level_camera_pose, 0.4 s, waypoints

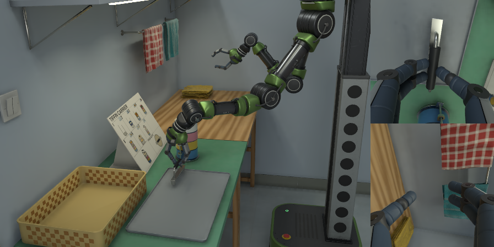R 163 426 2288, -94 23 25, -22 -97 6, 49, tips 0 -34 145, 12 33 146, -12 33 146. L -57 701 1509, 0 100 0, -96 0 27, 10, tips 0 14 145, 12 -13 147, -12 -14 147. Base. Camera 787, -1 33 94, 100 4 0
R541606822406523525478403506049t500500500i500500500m500500500 L486675627500600500404500527010t500500500i500500500m500500500 B500500500

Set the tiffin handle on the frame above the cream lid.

R541606822406523525478403506050i500501500m500501500 L487638636500600500406500533000t500489496i500509497m500508497
